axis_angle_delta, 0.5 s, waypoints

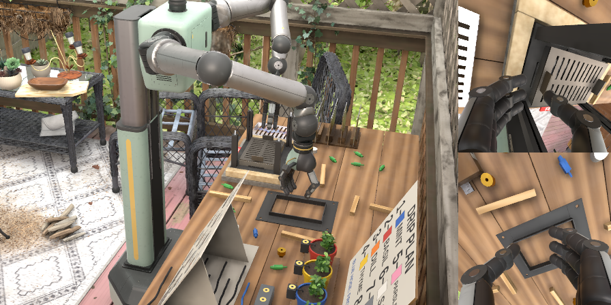R 585 -361 132, 0 0 -100, -94 33 0, 42, tips 0 -30 145, 23 29 147, 0 29 147, -23 29 146. L 382 121 113, 0 -39 -92, 20 -90 38, 24, tips 0 22 145, 23 -20 147, 0 -20 147, -23 -23 147. Base. Camera 801 -1949 1113, -24 85 -47, 96 28 2

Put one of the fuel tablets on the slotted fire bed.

right position: 0.1 0.0 0.0; gripper: 4.2; thumb: 0.0 -0.1 0.0; index: 0.0 0.0 0.0; middle: 0.0 0.0 0.0; ring: 0.0 0.0 0.0
left position: 1.7 7.2 0.9; rotation: 0.34 0.28 0.90 32.9; gripper: 4.2; thumb: 0.0 0.9 0.0; index: 0.0 -0.9 0.0; middle: 0.0 -0.9 0.0; ring: 0.0 -0.6 0.0
base: 0.1 0.0 0.0
